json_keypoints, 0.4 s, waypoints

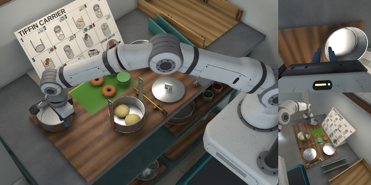R 557 523 68, 0 0 -100, 100 -2 0, 25. Base. Camera -125 806 1105, 44 -43 -79, -70 -71 0
{"arm": {"points": [556.8, 523.9, 187.9, 534.4, 523.8, 67.9, 579.2, 522.8, 67.9]}, "base": [0.0, 0.0, 0.000]}

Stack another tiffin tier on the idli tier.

{"arm": {"points": [556.7, 523.7, 166.2, 534.5, 523.8, 46.2, 579.3, 522.7, 46.3]}, "base": [0.1, 0.0, 0.000]}
